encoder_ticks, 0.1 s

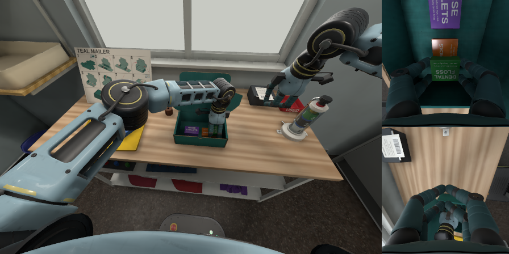R joints 122 56 -106 104 -81 86 47, 508 -244 230, 26 0 -97, -97 0 -26, 0, tips 19 -6 130, 19 7 130, -19 5 131, -19 -8 131. L joints 94 -7 -109 55 -76 77 59, 519 -66 38, 0 0 -100, 100 0 0, 47, tips 19 31 130, 19 -32 131, -19 -32 131, -19 32 131. Torso joints 606. Base. Head 6 50. Camera 130 6 521, 63 6 -77, 10 -100 0
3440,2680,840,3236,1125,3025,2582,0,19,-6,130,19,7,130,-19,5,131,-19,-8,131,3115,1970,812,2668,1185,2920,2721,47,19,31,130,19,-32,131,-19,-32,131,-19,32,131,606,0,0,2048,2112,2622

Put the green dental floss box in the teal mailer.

3440,2680,840,3236,1125,3025,2582,0,19,-5,130,19,3,129,-19,2,129,-19,-5,129,3116,1975,812,2675,1185,2919,2722,32,19,24,130,19,-19,128,-19,-18,128,-19,19,129,606,0,0,2048,2112,2622
